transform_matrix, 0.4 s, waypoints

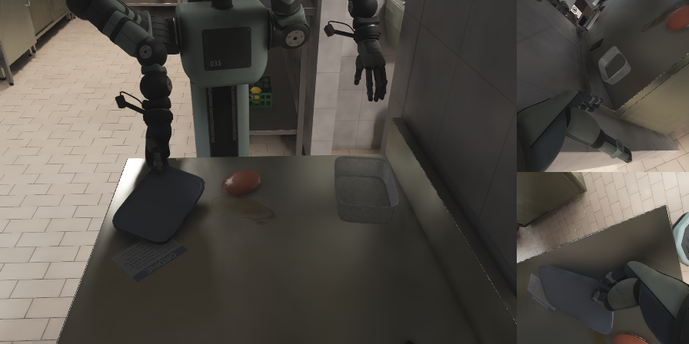R 618 -230 925, 96 10 -25, -23 -21 -95, 0, tips 13 34 104, 17 44 105, 4 44 105, -11 41 101. L 481 289 1012, 0 0 -100, -100 0 0, 81, tips 13 10 103, 18 -89 104, 3 -89 105, -11 -90 102. Camera 1465 -193 1471, -81 18 -55, 21 98 0
right matrix: 0.148 -0.229 0.962 0.618 -0.973 -0.207 0.100 -0.230 0.177 -0.951 -0.253 0.925; gripper: 0.000; thumb: 0.013 0.034 0.104; index: 0.017 0.044 0.105; middle: 0.004 0.044 0.105; ring: -0.011 0.041 0.101
left matrix: 0.000 -1.000 -0.002 0.481 -1.000 0.000 0.000 0.289 0.000 0.002 -1.000 1.012; gripper: 0.081; thumb: 0.013 0.010 0.103; index: 0.018 -0.089 0.104; middle: 0.003 -0.089 0.105; ring: -0.011 -0.090 0.102

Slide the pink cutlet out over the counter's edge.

right matrix: 0.147 -0.230 0.962 0.586 -0.973 -0.206 0.100 -0.228 0.176 -0.951 -0.255 0.931; thumb: 0.014 0.060 0.090; index: 0.016 0.029 0.097; middle: 0.004 0.041 0.104; ring: -0.010 0.037 0.098
left matrix: 0.000 -1.000 0.000 0.481 -1.000 0.000 0.000 0.289 0.000 0.000 -1.000 1.012
